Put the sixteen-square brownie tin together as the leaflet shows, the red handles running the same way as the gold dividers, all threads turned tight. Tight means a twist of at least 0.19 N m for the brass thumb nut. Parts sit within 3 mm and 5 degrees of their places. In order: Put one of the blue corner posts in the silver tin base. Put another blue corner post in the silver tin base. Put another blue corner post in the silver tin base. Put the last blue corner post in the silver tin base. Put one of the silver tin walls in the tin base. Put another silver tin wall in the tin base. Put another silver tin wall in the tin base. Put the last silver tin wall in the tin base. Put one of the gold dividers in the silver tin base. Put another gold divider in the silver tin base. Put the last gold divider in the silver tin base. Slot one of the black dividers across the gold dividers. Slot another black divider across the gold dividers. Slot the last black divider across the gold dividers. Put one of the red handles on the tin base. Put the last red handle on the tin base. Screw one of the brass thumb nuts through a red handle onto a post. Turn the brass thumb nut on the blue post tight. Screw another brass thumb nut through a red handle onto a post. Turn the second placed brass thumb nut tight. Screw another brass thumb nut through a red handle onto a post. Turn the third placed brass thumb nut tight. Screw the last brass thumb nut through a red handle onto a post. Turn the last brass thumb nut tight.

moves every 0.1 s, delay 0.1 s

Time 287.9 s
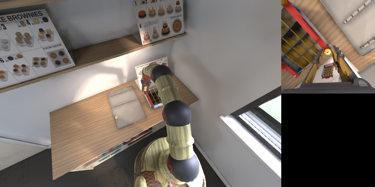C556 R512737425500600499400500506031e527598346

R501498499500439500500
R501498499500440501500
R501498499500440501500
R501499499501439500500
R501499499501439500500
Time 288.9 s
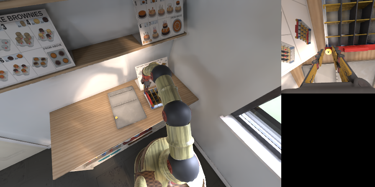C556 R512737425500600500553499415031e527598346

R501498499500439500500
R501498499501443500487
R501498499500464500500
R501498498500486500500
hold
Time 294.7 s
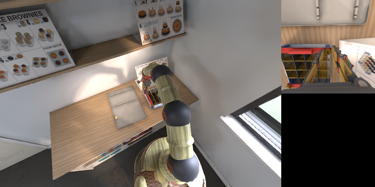C556 R512737425499600500441500581031e528598346

R502498499500440500500
R501498499500439500500
R501498499500439500500
R501498499500439500500
R501498499500439501500
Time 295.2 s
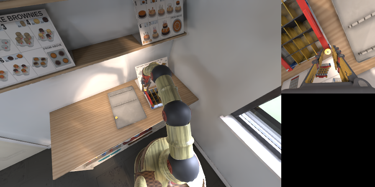C556 R512737425500600499401500484031e527598346

R501498499500439501500
R501498499500440500500
R501499498500440500500
R501498498500439500500
R501498499500439501500
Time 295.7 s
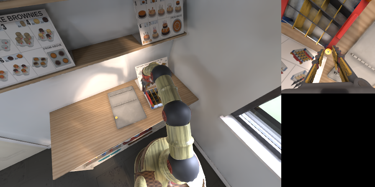C556 R512737425500600499469499405031e527598346

R501498499501439501500
R501499499501439501500
R501498499500439500500
R501497499500440500500
R501498499500440500500
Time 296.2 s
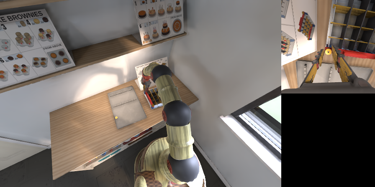C556 R512737425500600500571500429031e527598346

R501499498500443500487
R501498499500463500500
hold
R501498499501498501500
hold
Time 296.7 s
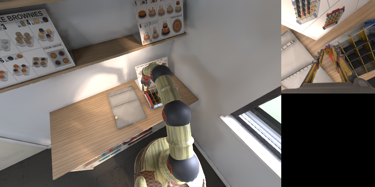C556 R512737425500600500599499487026e527598346

hold
hold
R500498499500500500493
R500498499500500500504
hold
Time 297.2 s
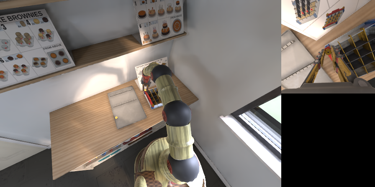C556 R512737425500600500599500487023e527598346

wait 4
R500498499500525500500
R500498499500549500500
R500498499500560500500
R500498499500561500500
R500498499500562500500
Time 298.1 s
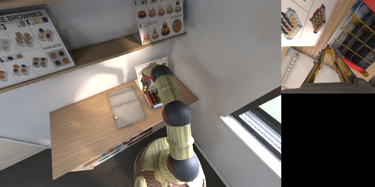C556 R512737425500600500571500429023e527598346

R500498499500562501500
R499498499500562501500
R499498499500562500500
R499498499500561500500
R499498500500561501500
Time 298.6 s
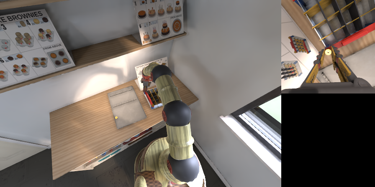C556 R512737425501600499469500405023e527598346

R499498500501562501500
R499498500501562501500
R499498500500562500500
R499498500500561500500
R499498500501561500500
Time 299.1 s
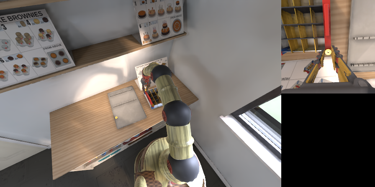C556 R512737425500600499401500485023e527598346

R500498500501562501500
R500498500501562501500
R500498500501562500500
R500498500501562500500
R500498500501561500500
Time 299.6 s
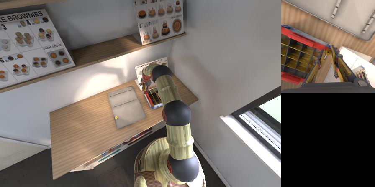C556 R512737425500600499441500581023e527598346

R500498500500561500500
R500498500500562500500
R500498500501562500500
R500498500501562500500
R500498500501562500500
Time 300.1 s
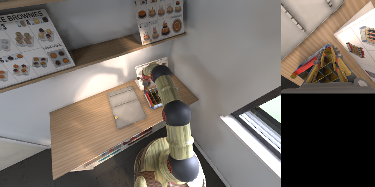C556 R512737425500600499545500589023e527598346

R501498500501558500510
R501498499501537500508
hold
R501498499500503500500
R501498499
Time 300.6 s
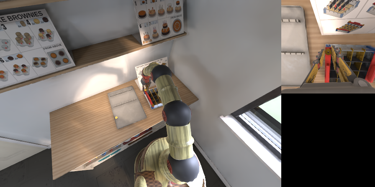C556 R512737425500600500590500543032e527598346

hold
R501498499500496500500
R501498499500475500500
R501498499500453501500
R501498498500442501500
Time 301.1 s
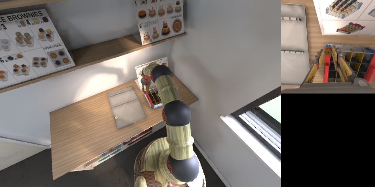C556 R512737425500600500578500562031e527598346

R501498498500440501500
R501498499501439500500
R501498499501439500500
R501498499500439500500
R501498499500439500500
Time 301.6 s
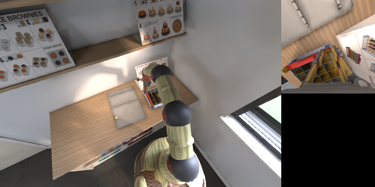C556 R512737425500600500481500598031e527598346

R501498499500439500500
R501498499500440500500
R501498499500440501500
R501498499500439501500
R502498499500439500500
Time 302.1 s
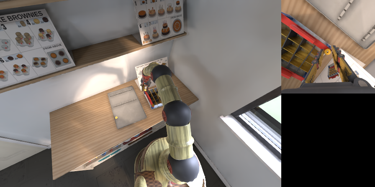C556 R512737425499600500404499528031e528598346

R502498499500439500500
R501498499500439500500
R501499499500439500500
R501499499500440500500
R501498498500440500500
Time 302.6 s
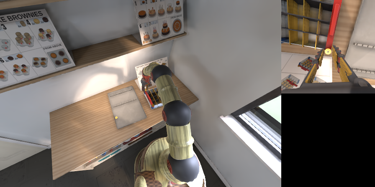C556 R512737425500600499432499427031e527598346

R501498499501439501500
R501498499501439501500
R501498499500439500500
R501498499500439500500
R501498499500440500500
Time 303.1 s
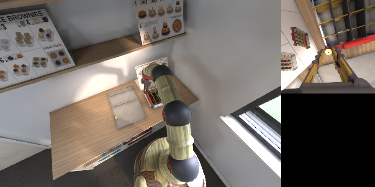C556 R512737425500600500534499406031e527598346

R501498498500440500500
R501498498500439501500
R501498499500443501487
R501498499501464500500
R501498499501486500500
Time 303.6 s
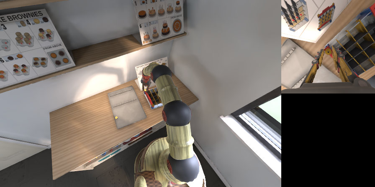C556 R512737425500600500598500482031e527598346

hold
hold
hold
hold
hold
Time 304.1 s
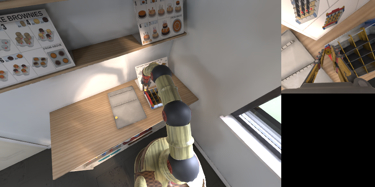C556 R512737425500600500599500487023e527598346

R500498500500500500493
R500498500500500500504
hold
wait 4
R500498500500524500500
R500498500500549500500
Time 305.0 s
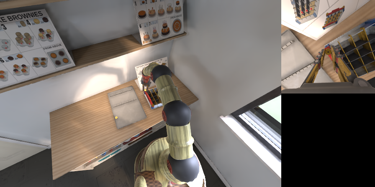C556 R512737425500600500599500484023e527598346

R500498499501561500500
R500498499501561500500
R500498499500561500500
R500498499500561500500
R500498499500562500500
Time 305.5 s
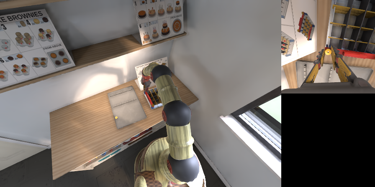C556 R512737425500600500534500406023e527598346

R500498499500562500500
R500498499500562501500
R500498499500561501500
R500498499500561500500
R500498499500562500500
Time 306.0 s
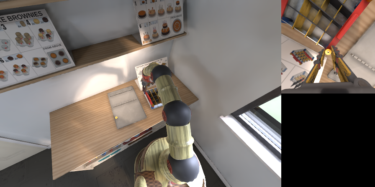C556 R512737425500600499432500427023e527598346

R500498499500562500500
R500498499501562500500
R500498499501561500500
R500498500501561500500
R500498500500562500500
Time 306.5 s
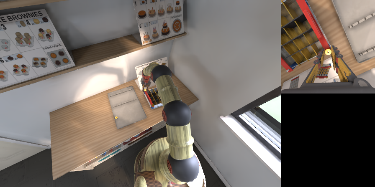C556 R512737425500600500404500527023e527598346

R500498500500562500500
R500498500500562500500
R500498500501562500500
R500498500501561500500
R500498500501561500500
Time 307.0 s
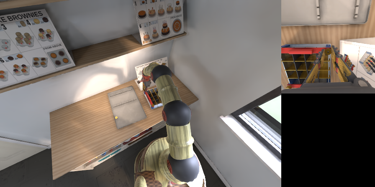C556 R512738425500600500481500598023e527598346

R500498500500562500500
R500498500500562500500
R500498500501561500500
R500498500501557500510
R500498500501537500508
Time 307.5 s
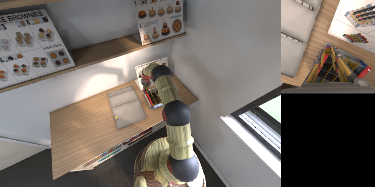C556 R512738425500600500578500562023e527598346

R500498500501516500500
hold
R501498498500500500500
hold
R502498498500496500500
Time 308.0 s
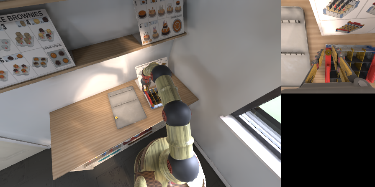C556 R512737425500600500590500543031e527598346

R501498499500478500500
R501498499500458500500
R501498499500448500500
R501498499500446501500
R501498499500445501500
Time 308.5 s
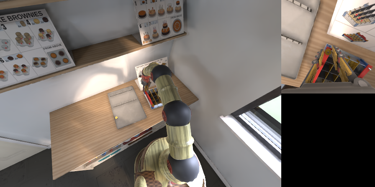C556 R512737425500600500551500586031e527598346

R501498499500445500500
R501498499500445500500
R501498499500445500500
R501498499500445501500
R501499498500445501500
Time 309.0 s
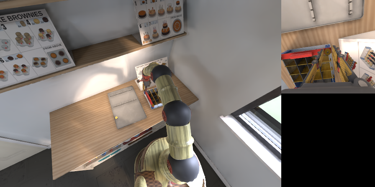C556 R512737425500600500455500589031e527598346

R502498499500445500500
R502498499500445500500
R501498499500446500500
R501499498500446501500
R501498499500445501500
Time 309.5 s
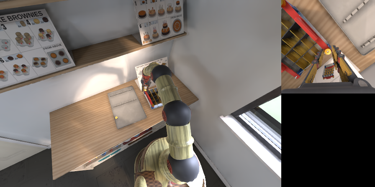C556 R512737425500600499401500512031e527598346

R501498499501445500500
R501498499501445500500
R501498498500449500481
R501498499500467500500
hold
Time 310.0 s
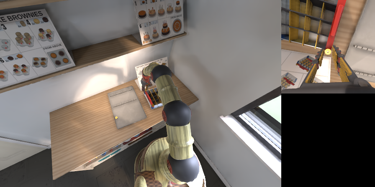C556 R512737425500600499432500427031e527598346

hold
hold
hold
hold
hold
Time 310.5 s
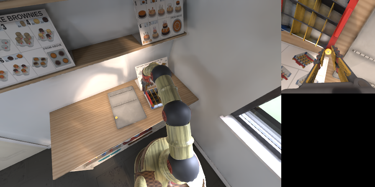C556 R512738425500600500435500424023e527598346

hold
hold
hold
R501498499500522500500
R501498499500545500500
R501498499500555500500
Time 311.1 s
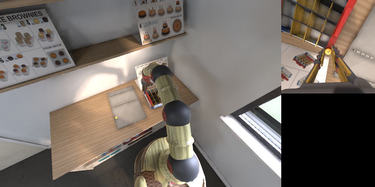C556 R512738425500600500421500439023e527598346

R500498498500556500500
R500498498500556500500
R500498498500556500500
R500498498500556500500
R500498499500556500500
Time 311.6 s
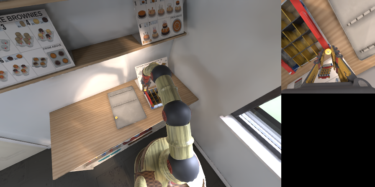C556 R512738425500600500406500534023e527598346

R499498499500556500500
R499498499500556500500
R499498499500556500500
R499498499500555500500
R499498500500545500500
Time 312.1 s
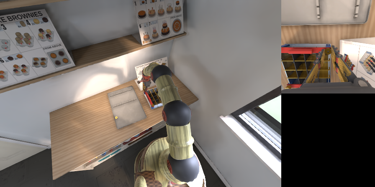C556 R512738425500600500479500598023e527598346

R499498500500534500500
R499498500501528501500
R499498500501525501500
R500498500500519500500
R500498500500513500500
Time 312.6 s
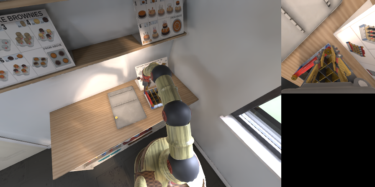C556 R512738425500600500535500594023e527598346

R500498500500510500500
R500498500501509501500
R501498500501509501500
R501498500500509500500
R501498500500510500500
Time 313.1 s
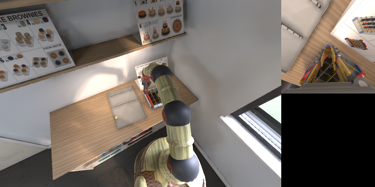C556 R512738425500600500551500586023e527598346

R501498500500509500500
R501498499501509501500
R501498499501509500500
R501498499500510500500
R501498499500510500500
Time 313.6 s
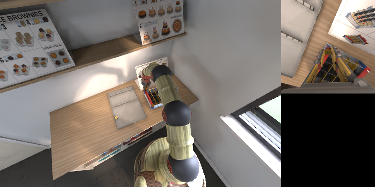C556 R512738425500600500564500577023e527598346

R501498499500509500500
R501498499500497500500
hold
hold
hold
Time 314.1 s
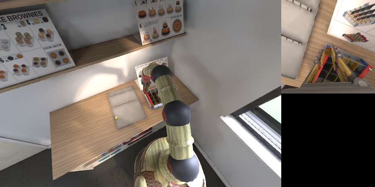C556 R512738425500600500566500575023e527598346

hold
R501498498500509500500
R501498498500517500511
R501498498500515500500
hold
R501498499
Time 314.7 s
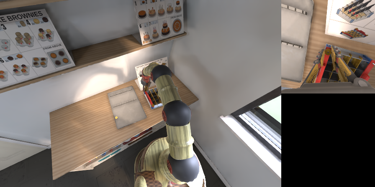C556 R512738424500600500577500563024e527598346

hold
hold
hold
hold
R501488498500499500500
R499478497500497500500
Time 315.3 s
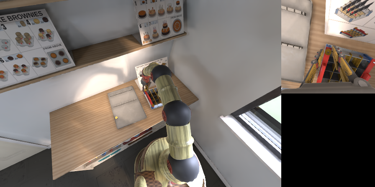C556 R512738425500600500578500563034e527597345

R491469489501495500500
R481470477500493500500
R467477464500489500500
R458487455500487500500
R454496450499485500500
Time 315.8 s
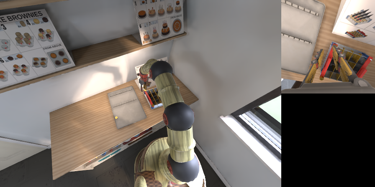C556 R502725414500600501568499573034e520583336

R455498451499484501500
R455499451499483501500
R455499450499483501500
R454498450499482500500
R454498450499482500500
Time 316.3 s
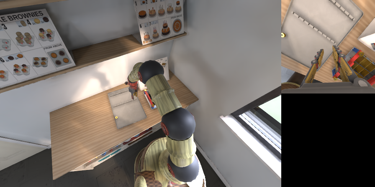C556 R478725389500600500544500590034e507575324

R454498451500482501500
R455499450499482501500
R455499450499483501500
R454501451499484501500
R455507452499485501500
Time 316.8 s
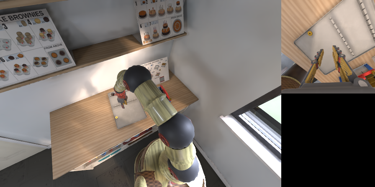C556 R454725364500600501514499599034e493572311

R459515456499487501500
R473527470500490501500
R488534486500493501500
R499530497499495501500
R501519501
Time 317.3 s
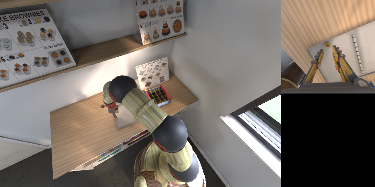C556 R440737349500600500494500600034e483581309

R501507500500499501500
hold
hold
hold
R500511500
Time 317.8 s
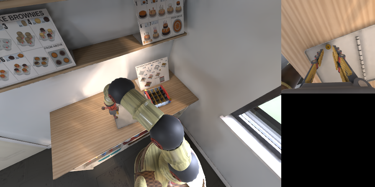C556 R439741348500600500493500600034e482582309

R500522501
R501525500
R500518500500500500480
R501509499
R502502498501500500500
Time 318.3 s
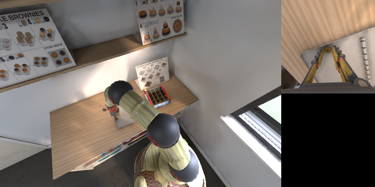C556 R439751349500600499493501600034e479591312

hold
hold
hold
hold
hold
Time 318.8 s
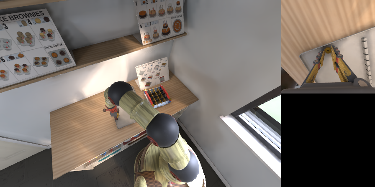C556 R439751349500600500493500600024e479591312

hold
hold
R501488499
R501477499
R501466500
